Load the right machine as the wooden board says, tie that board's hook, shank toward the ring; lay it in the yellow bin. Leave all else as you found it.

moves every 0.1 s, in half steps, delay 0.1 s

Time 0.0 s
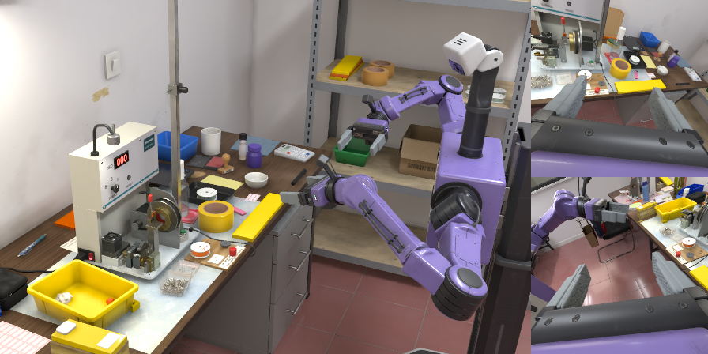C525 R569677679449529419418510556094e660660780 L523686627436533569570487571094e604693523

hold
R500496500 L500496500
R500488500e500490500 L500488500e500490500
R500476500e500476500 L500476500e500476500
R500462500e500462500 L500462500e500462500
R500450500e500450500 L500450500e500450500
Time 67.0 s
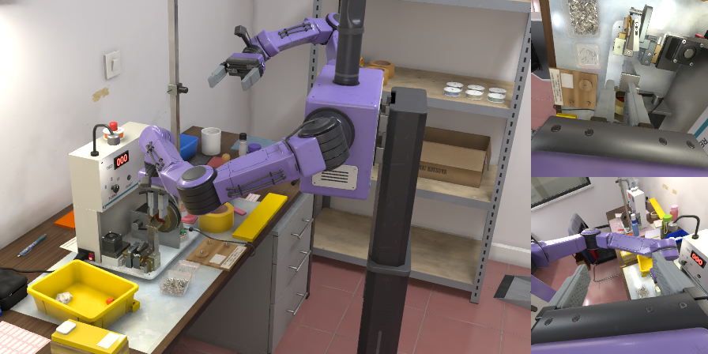C525 R476625658455529415413510549094e557609766 L430714641498600501407498538018e467657564

L470436530
L459462531
L461478525
hold
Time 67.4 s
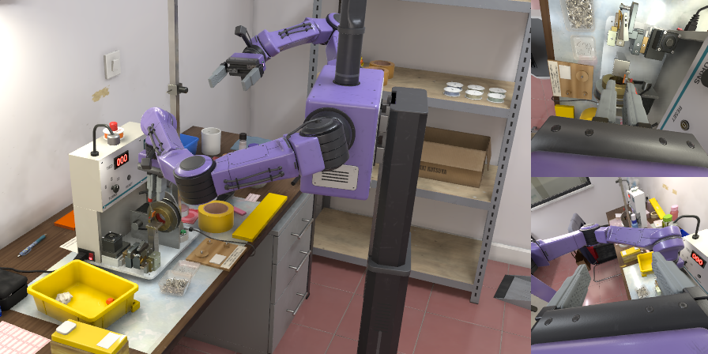C525 R476625658455530415413510549094e557609766 L429704644494600502407494537014e465653566

hold
hold
hold
hold
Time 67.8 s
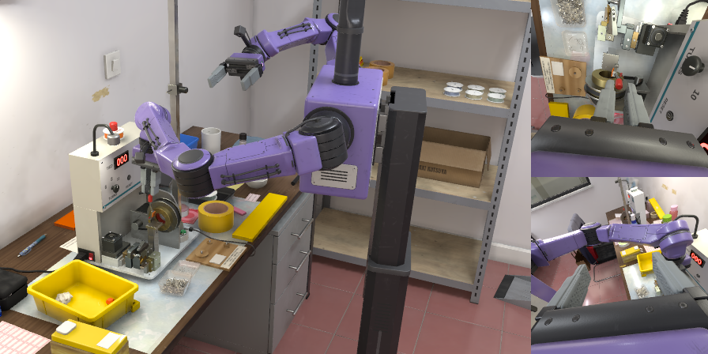C525 R475626659455529415414510549094e558609766 L424702648492600503408492537018e464651569

hold
hold
L499502503
L498502501
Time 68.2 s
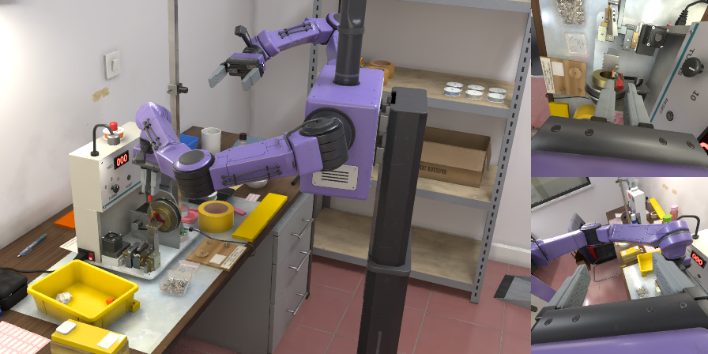C525 R476625658455529416413510549094e558609766 L424701647492600503408491537018e464651569

hold
hold
hold
hold
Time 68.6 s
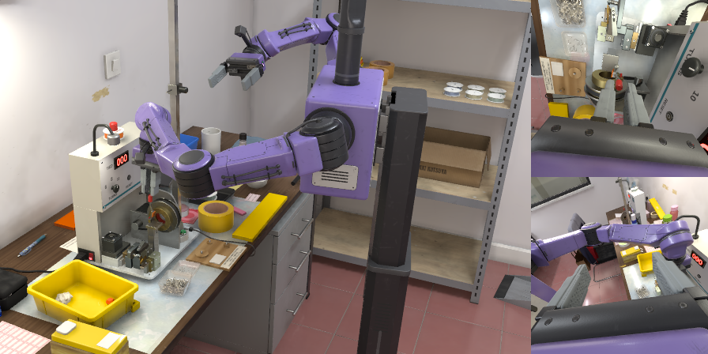C525 R476625658455529416413510549094e557609766 L424702647492600503408491537018e464651569

L499518503
L498536501501500502500
L505544497504500509500
L514538493507500519500
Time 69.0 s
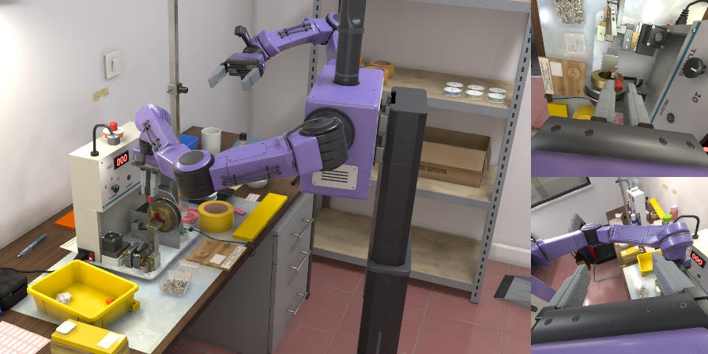C525 R476625658455529415413510549094e558609766 L424704647492600503408491537018e464652570

L526526490513500532500
L533518486516500539503e530542428
L539516484519500544500
L539518484519500544503
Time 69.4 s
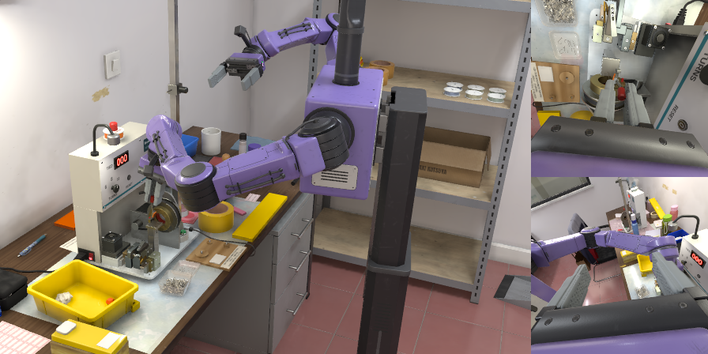C525 R476625658455529415413510549094e557609766 L426709646479597508410478537019e467657563

L537520485518500547500
L534524488518500547500
L532528489518500547500
L529532491520502546503
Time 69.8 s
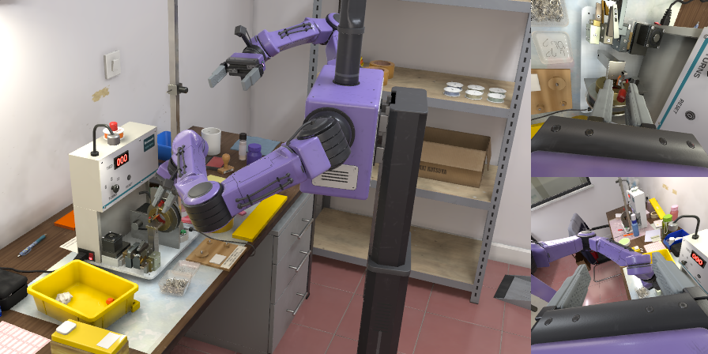C525 R476625658455529415413510549094e558609766 L432712644456588517418453533022e472663552

L527534492519502544500
L523536493519502544500
L519534493516500539500
L513530496514500533500
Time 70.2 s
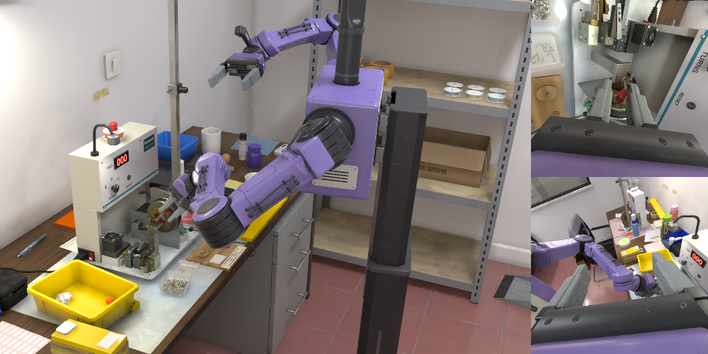C525 R476625658455529415413510549094e558609766 L436717642437573526432432528025e479669545

L508520498509500523500
hold
hold
hold
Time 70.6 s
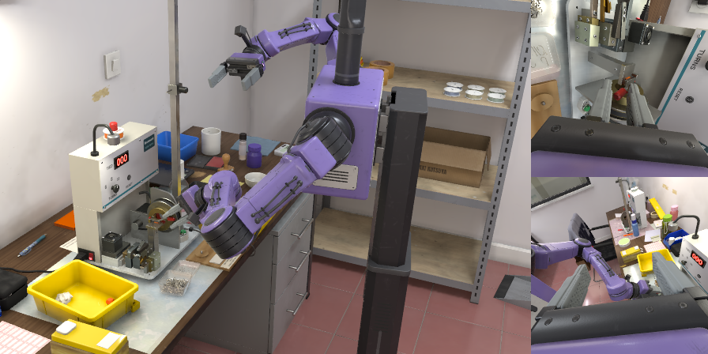C525 R476625658455529415413510549094e557609766 L438721642427562530443422523025e483673543

L500500500501500502500
hold
hold
hold
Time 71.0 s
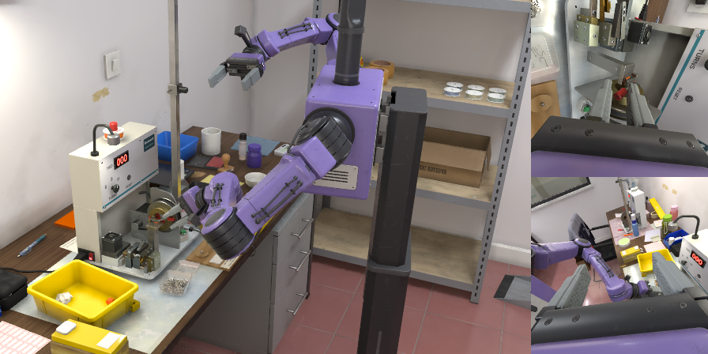C525 R476625658455529415413510549094e557609766 L438721642427561530443421523025e483673543

hold
hold
hold
hold
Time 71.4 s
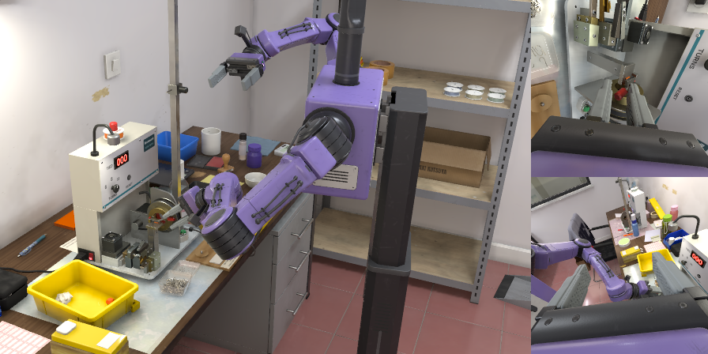C525 R476625658455529415413510549094e557609766 L438721642427561530444421523025e483673543

hold
hold
hold
L520484495499500498500
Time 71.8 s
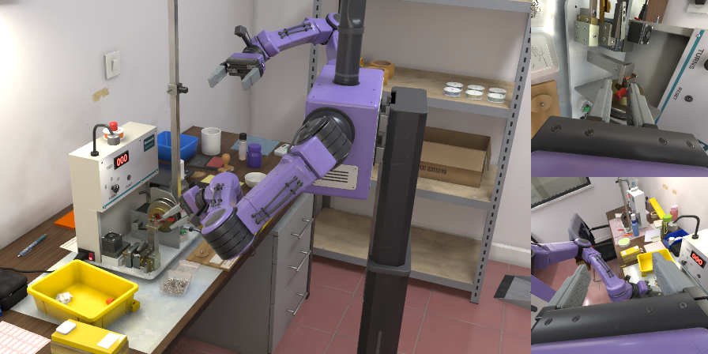C525 R476625658455529415413510549094e557609766 L438721642427561530444421523025e483673543

L537472493
L554470516
L561484544499500498486
L556512575497500495500e484540574
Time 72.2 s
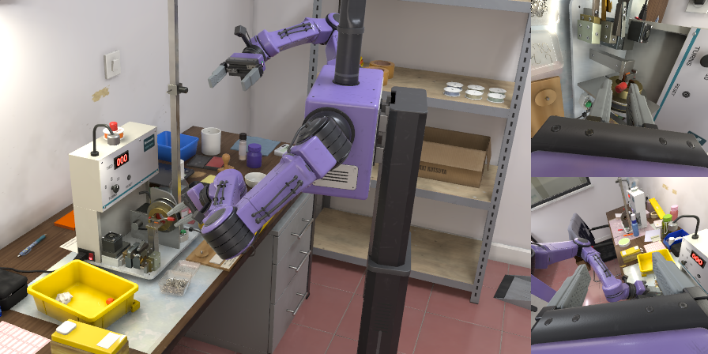C525 R476625658455529415413510549094e557609766 L442718641427562530443421523025e483672542

L549542592497500493488
L533566597495500489500
L521576594497500490500
L498578588498500492500
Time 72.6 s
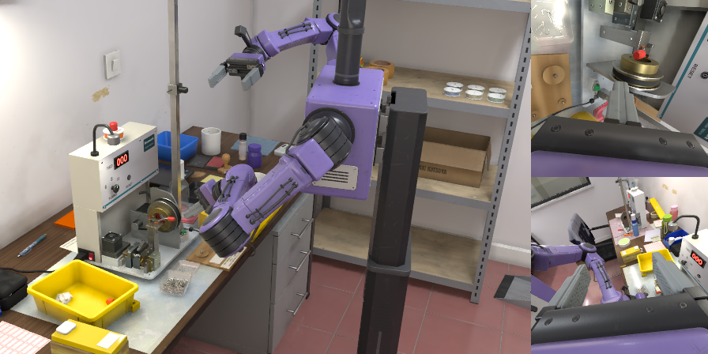C525 R476625658455529416414510549094e558609766 L449722654429564529441423524000e481678554

L478576579
L460576570
L454572562
L460560546
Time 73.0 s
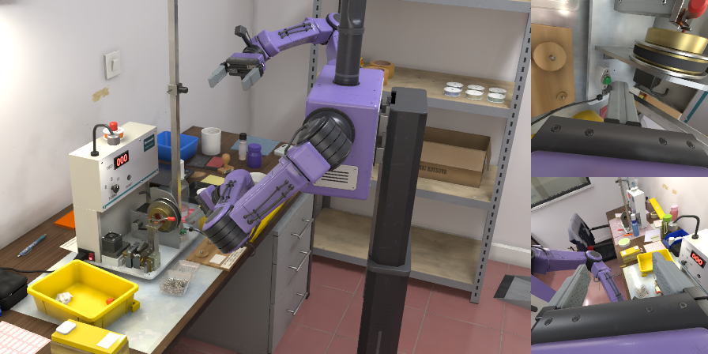C525 R476625658455530416414510549094e558609766 L448734666431567528438426525000e482684568

L473548526
L485536511
L493528503
L498518501
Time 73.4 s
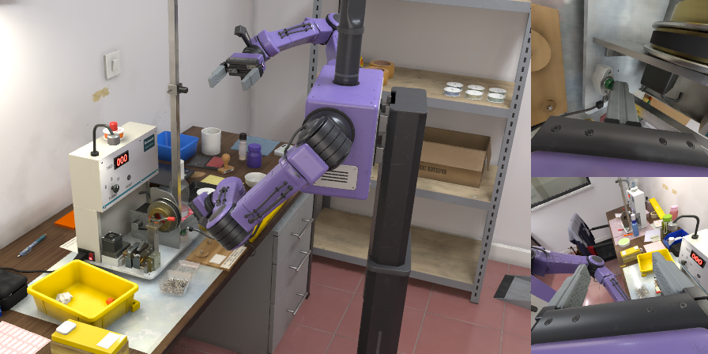C525 R476625658455529416414510549094e558609766 L443742672431567528438426525000e483687575

hold
hold
hold
hold
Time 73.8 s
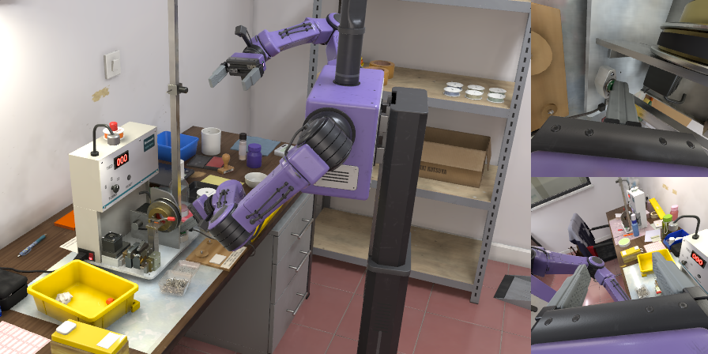C525 R476625658455529416413510549094e558609766 L442744672431566528438425525000e484687575

hold
hold
hold
hold
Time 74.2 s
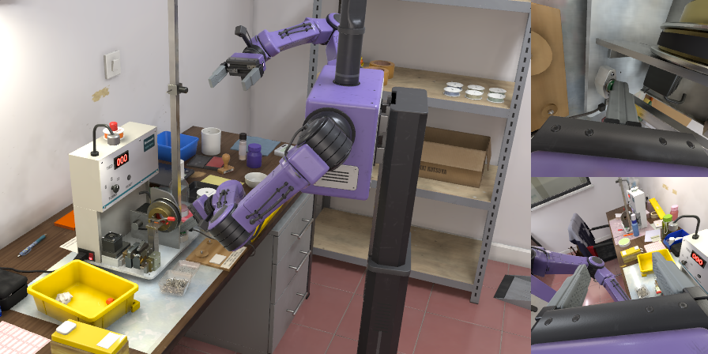C525 R476625658455529415413510549094e558609766 L442744672431566528439425525000e484687575

hold
hold
L501488497
L507468492499500498510
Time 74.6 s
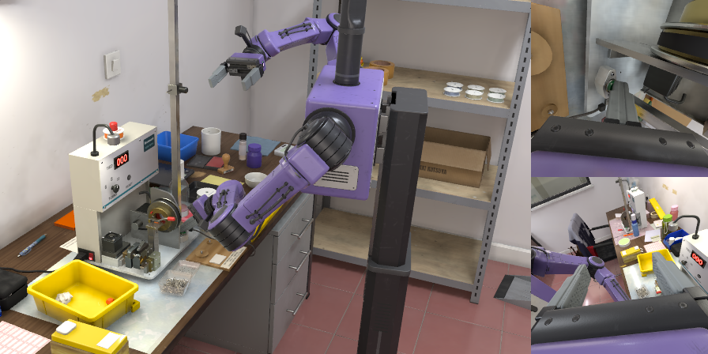C525 R476625658455529416413510549094e558609766 L442744672431566528439425525000e484687575

L526442472499500498509
L545424450500500500506
L550416425
L541414409501500502506
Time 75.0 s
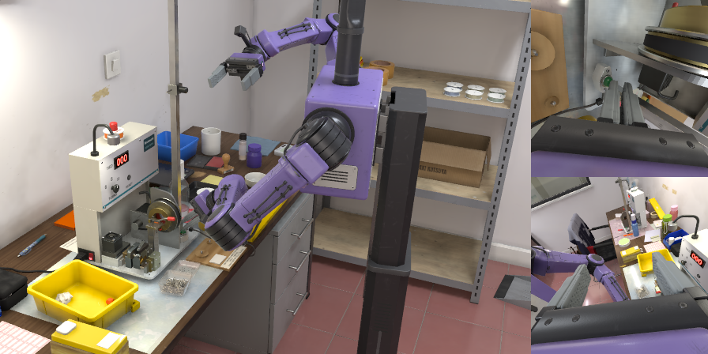C525 R475625659455529415413510549094e558609766 L445737669431567528438426525014e482685571

L512420396502500504500
L486426387501500506505
L464428382503500510500e516448377
L455432384503500510500
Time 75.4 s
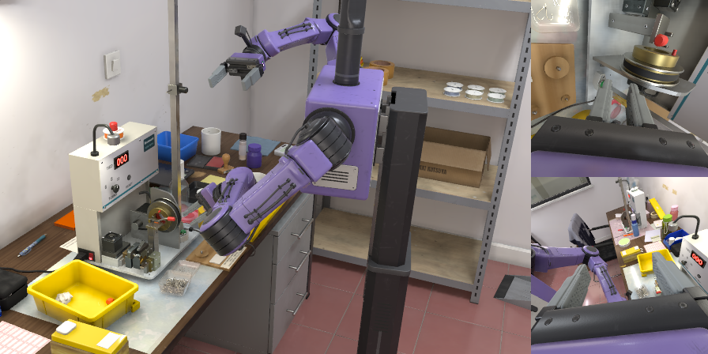C525 R476625658455529415413510549094e558609766 L449725655430566529439425525025e481679556

L465450413
L479470448
L490486478501498502500
hold
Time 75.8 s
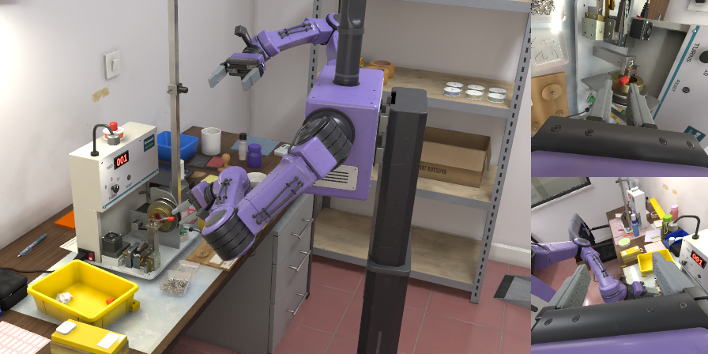C525 R476625658455529415413510549094e558609766 L444716640428562530442422524025e484672541

hold
L499500498
hold
hold
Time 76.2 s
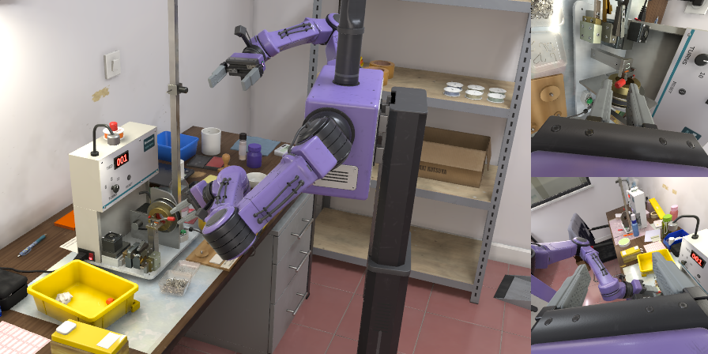C525 R476625658455529415413510549094e558609766 L443716640427562530442422523025e484671540

L501500497
hold
L501500497
hold
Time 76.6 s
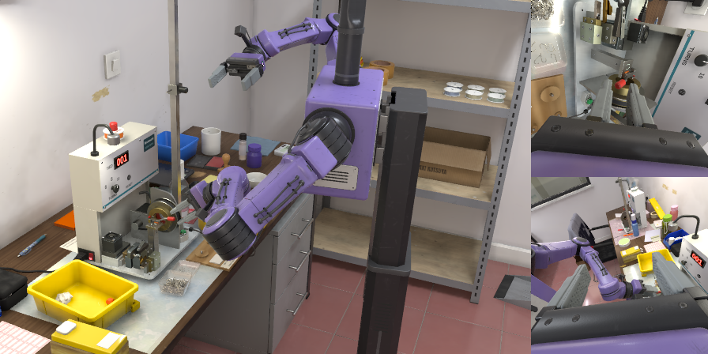C525 R476625658455529415413510549094e558609766 L443716639427562530442422523025e484671540

hold
hold
hold
hold
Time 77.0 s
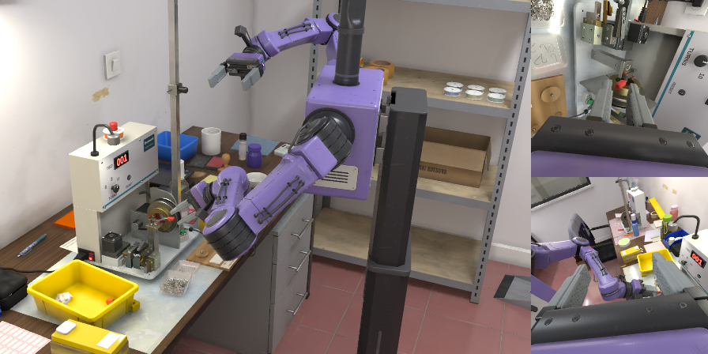C525 R476625658455529415413510549094e558609766 L443716639427562530442422523025e484671539

hold
hold
hold
hold
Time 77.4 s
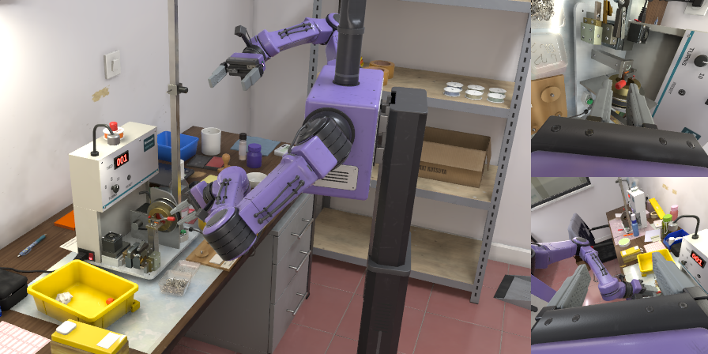C525 R476625658455529415413510549094e558609766 L443716639427562530442422523025e484671539

hold
hold
hold
hold
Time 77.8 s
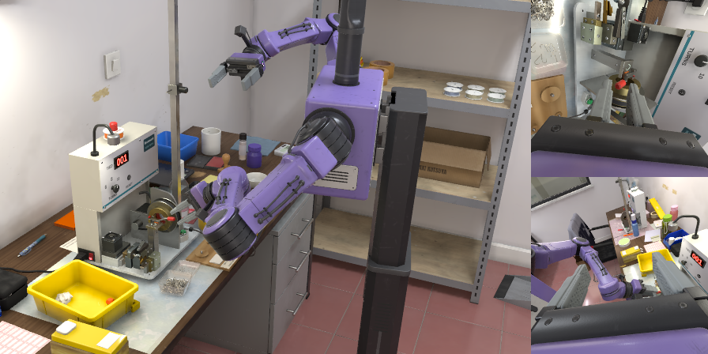C525 R476625658455529415413510549094e558609766 L443716639427562530442422523025e484671540

hold
hold
hold
hold
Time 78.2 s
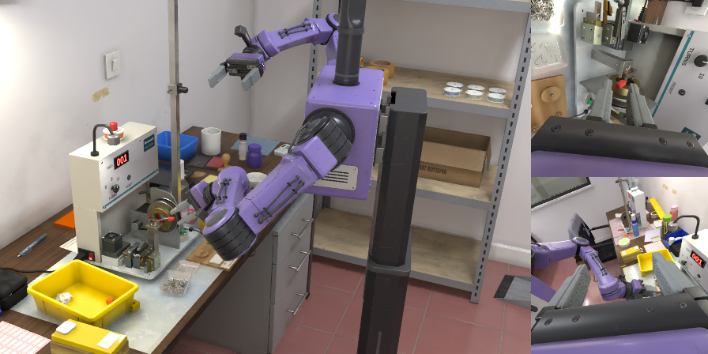C525 R476625658455529415413510549094e558609766 L443716639427562530442422523025e484671540

hold
hold
hold
hold
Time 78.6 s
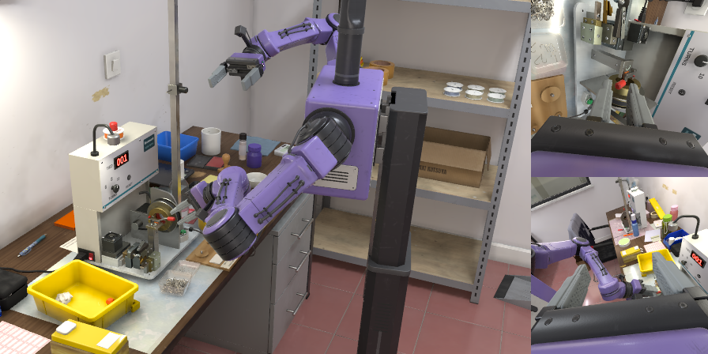C525 R476625658455529415413510549094e558609766 L443716639427562530442422523025e484671540

hold
hold
hold
hold
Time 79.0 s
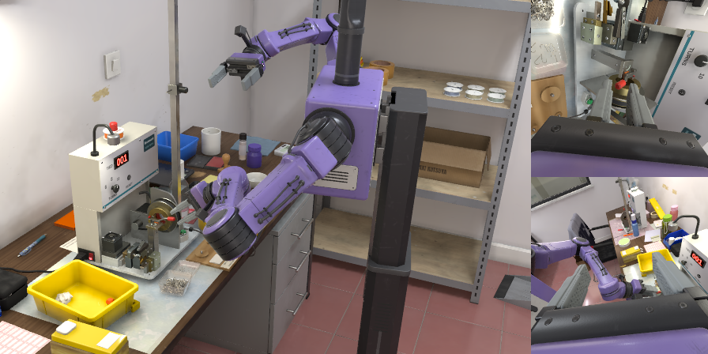C525 R476625658455529415413510549094e558609766 L443716639427562530442422523025e484671540

hold
hold
hold
hold
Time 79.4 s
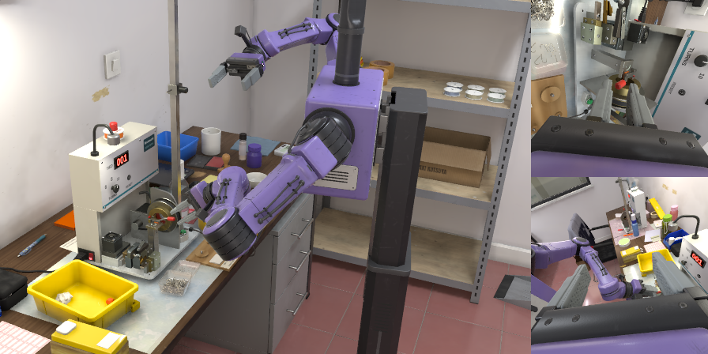C525 R476625658455529415413510549094e558609766 L443716639427562530442422523025e484671540

hold
hold
hold
hold
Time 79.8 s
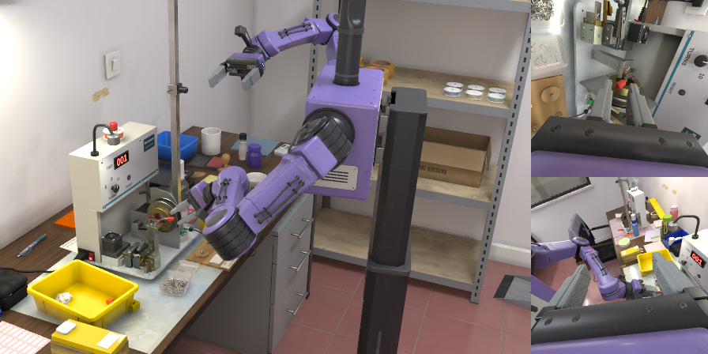C525 R476625658455529415413510549094e558609766 L443716639427562530442422523025e484671540

hold
hold
hold
L486512507
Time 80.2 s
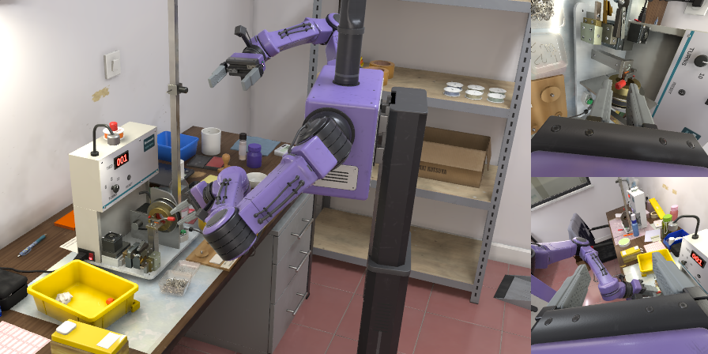C525 R476625658455529415413510549094e558609766 L443716639427562530442422523025e484671540

L472522511
L465522515497500493500
L465510515494500483500
L470492512489500472500
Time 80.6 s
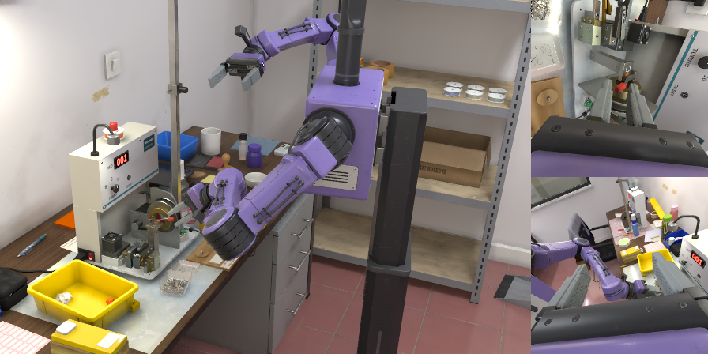C525 R476625658455529416413510549094e558609766 L440718640428563529442422523025e484672541

L474476510485500463497
L474466510482500458500
L472462511482500453500
L472464511481500451500
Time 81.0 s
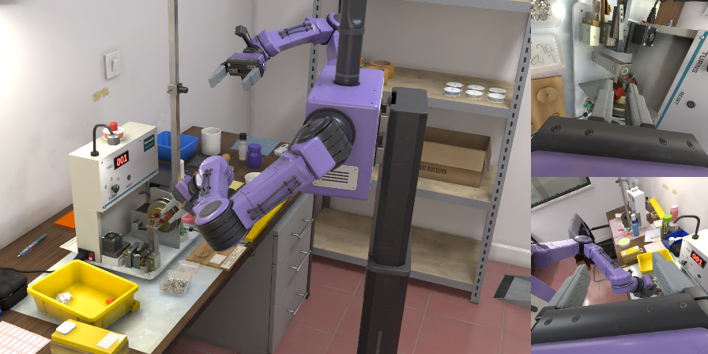C525 R476625658455529416413510549094e558609766 L436716642439575524430434528022e478668545

L471466514481502451497
L468470516481502451500
L466474516481500451500
L464478517482500453500
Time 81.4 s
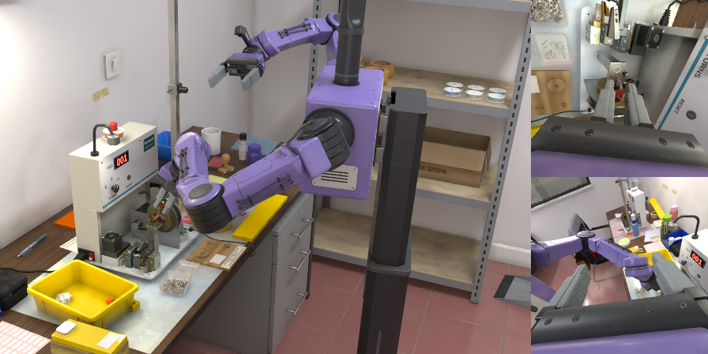C525 R476625658455529416414510549094e558609766 L431711644460590516416457534019e471662553

L464484517482500453500
L466488516484500457500
L468490513486500462500
L480482510
